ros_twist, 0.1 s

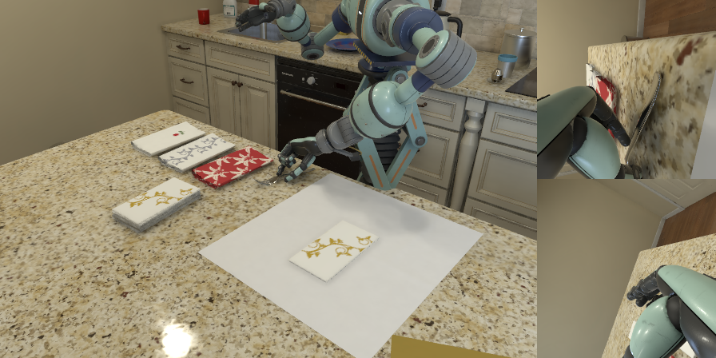R 447 -57 363, 2 100 7, 96 0 -28, 96, tips 15 -12 123, 21 106 124, 4 106 125, -13 107 122. L 391 371 12, 66 34 -67, -44 90 1, 14, tips 15 -26 124, 15 -67 125, 6 -44 74, -10 -40 66. Camera 486 1499 638, -4 -87 -49, -100 5 -1

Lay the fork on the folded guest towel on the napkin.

right_twist: {linear: {x: 0.000, y: 0.000, z: 0.000}, angular: {x: 0.00, y: 0.00, z: 0.00}}
right_gripper: {position: 0.096}
right_thumb: {thumb_x: 0.000, thumb_y: 0.000, thumb_z: 0.000}
right_index: {index_x: 0.000, index_y: 0.000, index_z: 0.000}
right_middle: {middle_x: 0.000, middle_y: 0.000, middle_z: 0.000}
right_ring: {ring_x: 0.000, ring_y: 0.000, ring_z: 0.000}
left_twist: {linear: {x: -0.002, y: -0.001, z: -0.007}, angular: {x: 0.00, y: 0.00, z: 0.00}}
left_gripper: {position: 0.014}
left_thumb: {thumb_x: 0.000, thumb_y: 0.000, thumb_z: 0.000}
left_index: {index_x: 0.000, index_y: 0.000, index_z: 0.000}
left_middle: {middle_x: 0.000, middle_y: 0.000, middle_z: 0.000}
left_ring: {ring_x: 0.000, ring_y: 0.000, ring_z: 0.000}
